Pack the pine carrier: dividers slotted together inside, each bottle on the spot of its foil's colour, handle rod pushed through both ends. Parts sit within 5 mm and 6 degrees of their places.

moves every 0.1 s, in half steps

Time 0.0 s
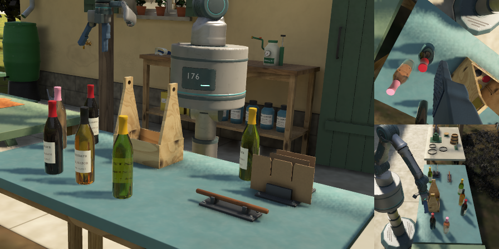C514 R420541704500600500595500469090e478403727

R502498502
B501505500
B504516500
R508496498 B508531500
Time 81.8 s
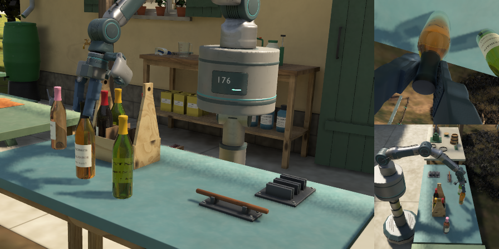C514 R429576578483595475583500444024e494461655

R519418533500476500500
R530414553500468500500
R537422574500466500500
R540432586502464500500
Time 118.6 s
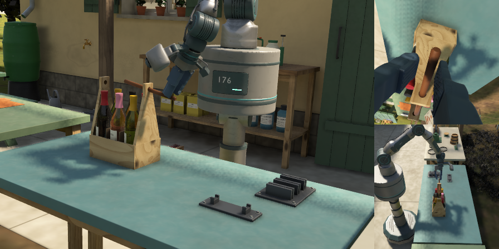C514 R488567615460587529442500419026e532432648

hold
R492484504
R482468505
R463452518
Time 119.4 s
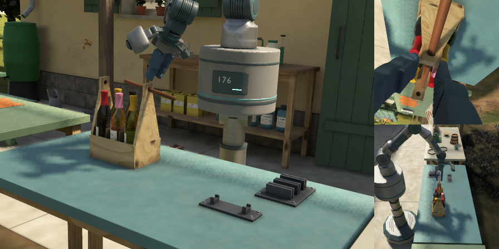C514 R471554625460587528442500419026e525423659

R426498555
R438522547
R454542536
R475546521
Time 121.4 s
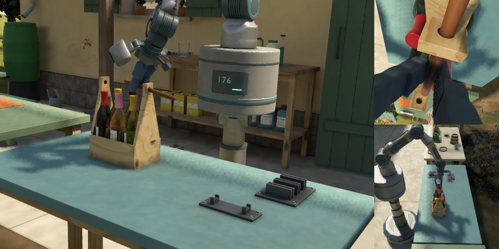C514 R458566636460587529442500419012e513429660

hold
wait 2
R500498502496500496500
R498502504494500492500
R494504508493502488500
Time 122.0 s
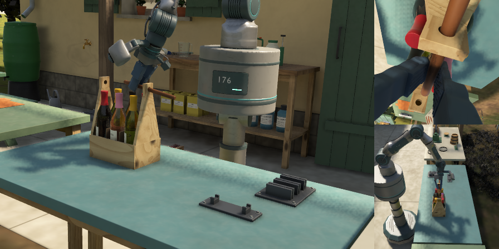C514 R457566637462589527442500418012e512429661

R489506514491502486500
R475504521491500488500
R463502530492500492500
R452500536
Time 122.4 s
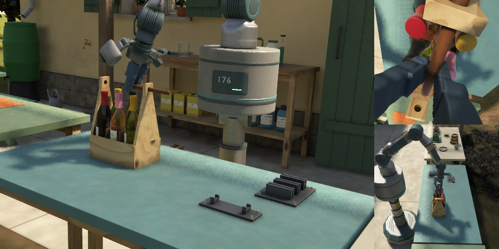C514 R452568641470593522442500419012e505428666

R448498540
R454498536500500500500
R465498528
R483496517
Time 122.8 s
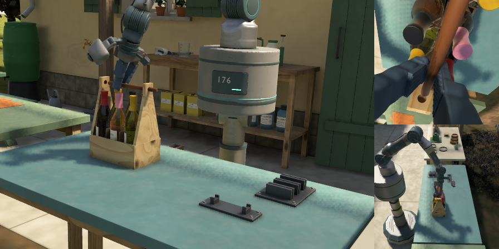C514 R441568648471593521442500419012e499429671

hold
hold
R502498500
R500498502
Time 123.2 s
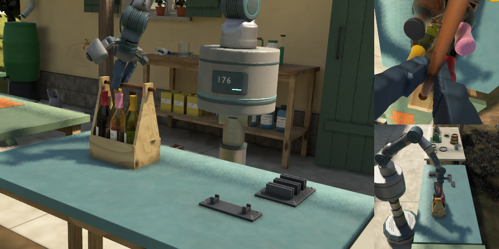C514 R441568649471593521442500419012e499429672

R496498508
R489496512
R487496513
R489498512
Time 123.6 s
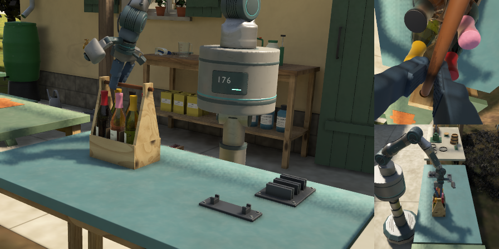C514 R438568651471593521442500419012e498429673

R490498510
R492496510
R496496506
hold
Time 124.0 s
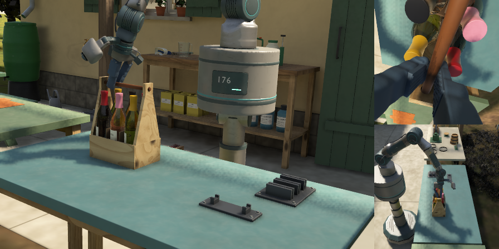C514 R436568652471593521442500419012e496429674

hold
R502496502500500500514
hold
hold
hold
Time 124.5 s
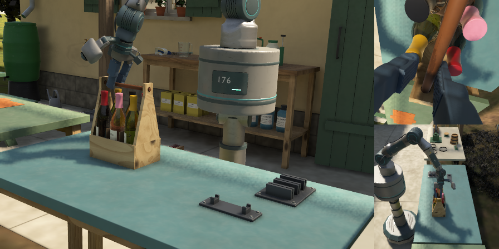C514 R436568652471593521441500419026e496429674

hold
hold
hold
hold
hold
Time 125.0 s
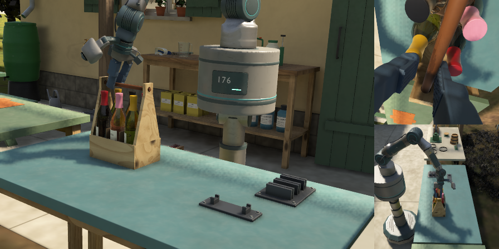C514 R436568652471593521442500419026e496429674

R500482498
R498462496
R502434498
R512414503500500500540
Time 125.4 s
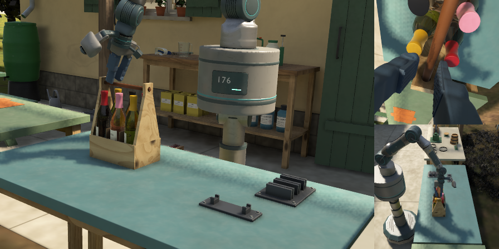C514 R436561651471593521442500419026e499425676

R534412505500500500540
R556422506500500500540
R576440507500500500540
R588454506500500500522
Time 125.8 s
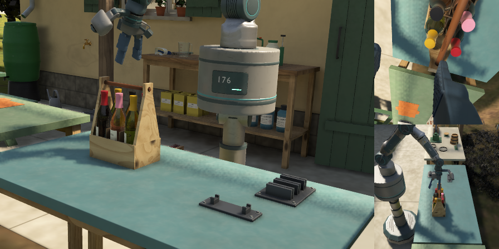C514 R446544652471593521442500419082e511412682

R594464508
R594466508
R594466508
R588466508
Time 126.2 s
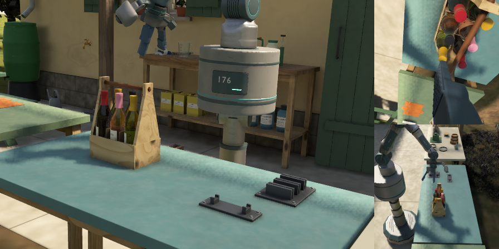C514 R466537653470593520442499419090e524403687

R570474507
R548482506
R524492503
R510498502
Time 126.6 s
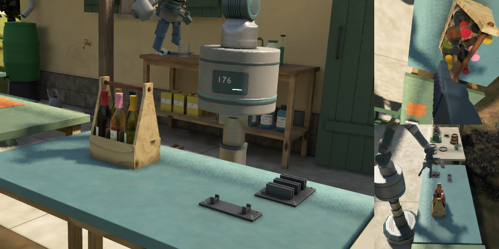C514 R477533654470593521442500419090e531399690

hold
hold
hold
hold
